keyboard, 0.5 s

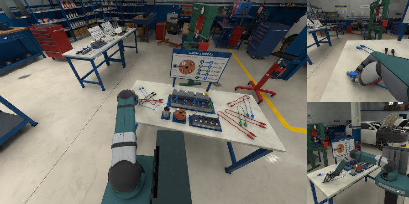R -230 812 850, -54 75 37, 56 0 83, 0, tips 15 35 125, 16 58 126, 7 43 66. Base. Head -85 45. Camera 1628, 0 71 71, 100 0 0

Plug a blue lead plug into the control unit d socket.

> d1 f5 s1 i8 e6 j10 x1 middle 0 1 -3
